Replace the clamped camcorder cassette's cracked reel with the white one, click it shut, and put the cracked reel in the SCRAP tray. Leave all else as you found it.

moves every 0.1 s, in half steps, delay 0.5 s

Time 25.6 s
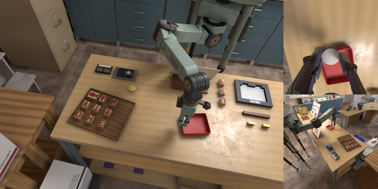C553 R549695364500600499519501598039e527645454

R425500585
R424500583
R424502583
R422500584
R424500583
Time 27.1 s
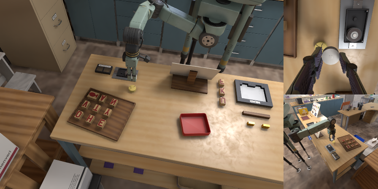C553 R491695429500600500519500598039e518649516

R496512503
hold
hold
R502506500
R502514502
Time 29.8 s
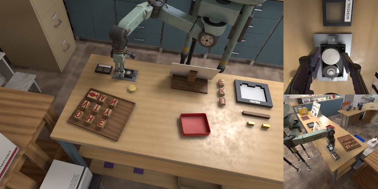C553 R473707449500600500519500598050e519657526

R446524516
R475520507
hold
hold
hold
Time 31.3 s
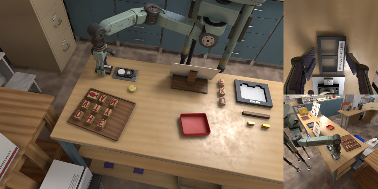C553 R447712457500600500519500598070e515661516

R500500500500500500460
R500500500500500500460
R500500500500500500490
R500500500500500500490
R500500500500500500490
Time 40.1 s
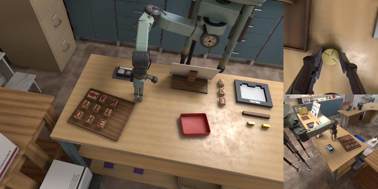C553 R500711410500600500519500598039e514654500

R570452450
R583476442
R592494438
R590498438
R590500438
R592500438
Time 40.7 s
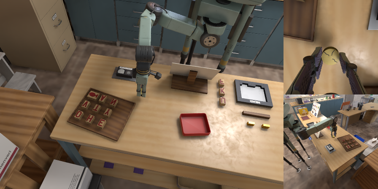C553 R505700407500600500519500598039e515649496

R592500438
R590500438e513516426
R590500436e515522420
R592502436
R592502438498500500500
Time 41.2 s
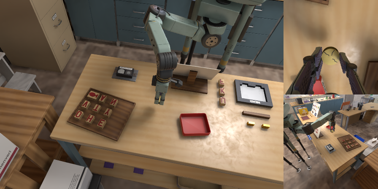C553 R527696392500600501519499598039e518645481

R589504441
R568514453
R545520469
R520516486
hold
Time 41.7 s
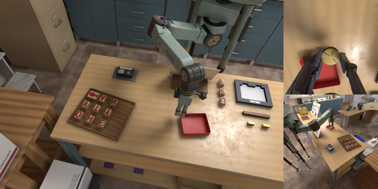C553 R550697376500600501519499598039e523646461

R500502500
hold
hold
hold
R500512500
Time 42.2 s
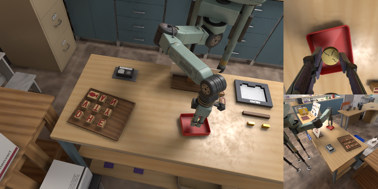C553 R565700365500600500519500598039e529647448

R500526500
R500540500
R500542500
R500536500
R500522500
R500510500
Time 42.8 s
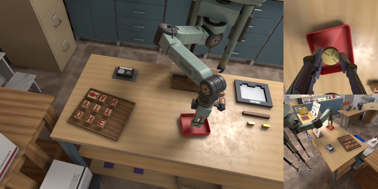C553 R565701365500600500519500598039e529648448

hold
hold
R500502500500500500514
hold
hold
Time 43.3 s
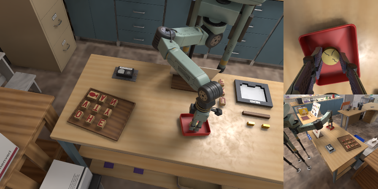C553 R565710365500600500519500598039e527652447

hold
hold
hold
hold
hold
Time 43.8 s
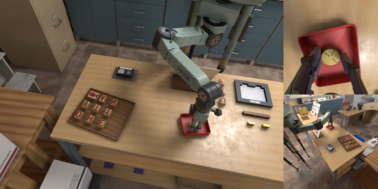C553 R565710365500600500519500598049e527652447

R500476500
R500448502500500500528
R503418514
R507406527
R509414535
R510440533
R506470521
hold
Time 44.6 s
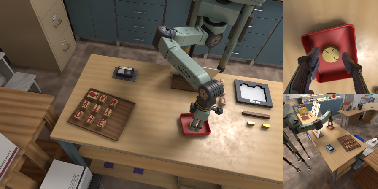C553 R565705365500600500519500598055e528650448

hold
hold
hold
hold
hold
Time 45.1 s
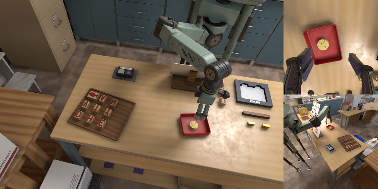C553 R567688372500600499519501598081e529641453

hold
hold
hold
hold
hold
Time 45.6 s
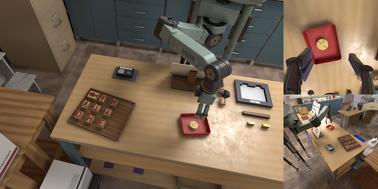C553 R567687372500600500519500598081e529641453

hold
hold
hold
hold
hold
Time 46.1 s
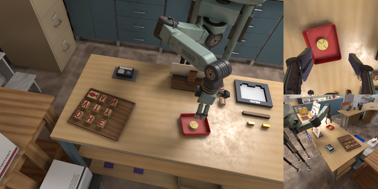C553 R567688372500600500519500598081e529641453

done
